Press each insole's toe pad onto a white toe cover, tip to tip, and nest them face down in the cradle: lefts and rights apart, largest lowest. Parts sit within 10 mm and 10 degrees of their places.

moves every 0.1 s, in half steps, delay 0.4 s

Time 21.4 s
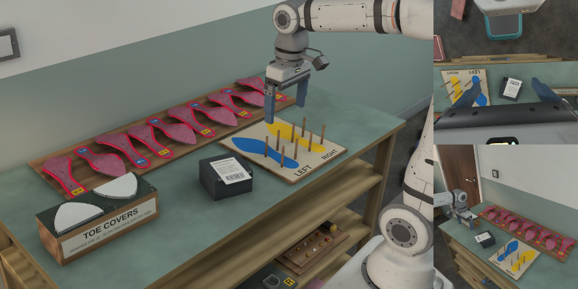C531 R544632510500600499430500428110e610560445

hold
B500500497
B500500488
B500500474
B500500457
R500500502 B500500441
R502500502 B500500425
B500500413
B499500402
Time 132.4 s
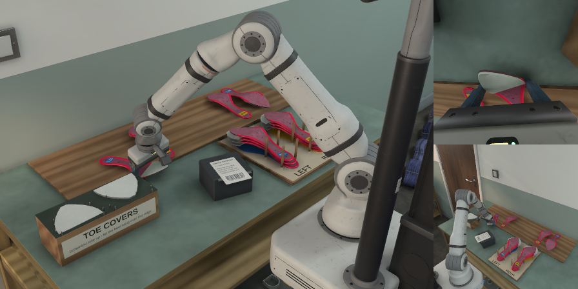C531 R455702551492593535426518435082e526585513

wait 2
R500490500
R500478500
R502460498498504498500
R501446496493510495500
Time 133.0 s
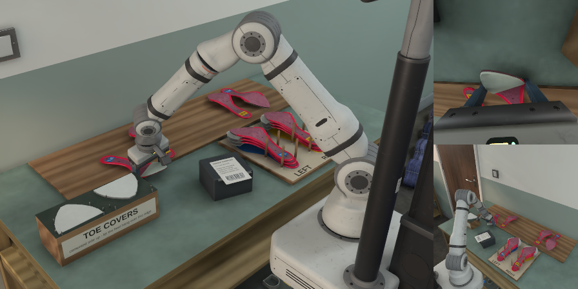C531 R455702551493593535426518435078e526585513

R500434490484522491500
R498430480475536487500
R491430465460550484500
R482432453448560484500
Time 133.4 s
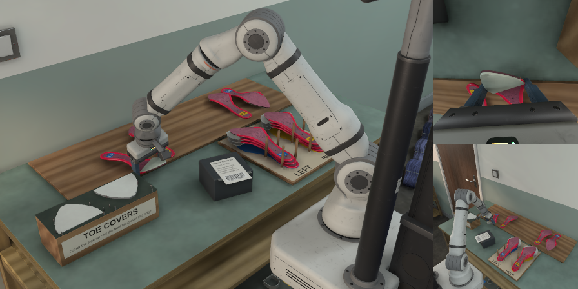C531 R455696551495594533425518437078e529583512

R466432446438568488500
R453430440433570491500
R435430440433570499500
R421430445432570508500
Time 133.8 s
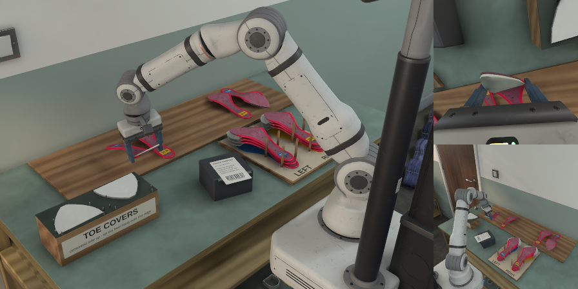C531 R454683545509599513412514455078e529583514

R409438453434570516500
R399450464433568522500
R389470478437566531500
R385484489442566536500
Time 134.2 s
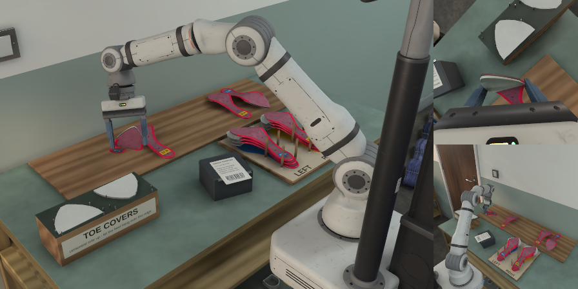C531 R443669534507593464400506497078e524590522

R387492505448566543500
R388496519451564549500
R395502534458562554500
R406506542466560552500
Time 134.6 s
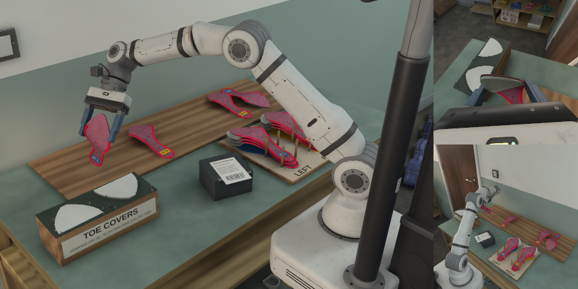C531 R422659527468566432409498541078e522594528

R427514541475552548500
R444520538484542540500
R465524528490530529500
R479518517495518517500
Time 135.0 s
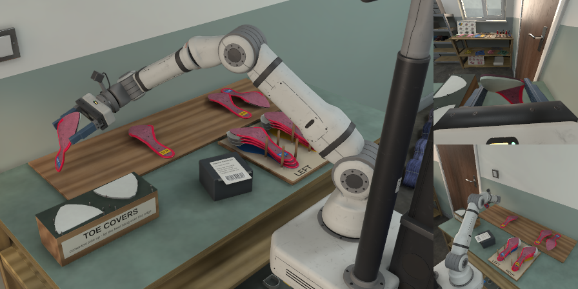C531 R398658532420521443440490580078e518600531

R491510508498510509500
hold
hold
hold
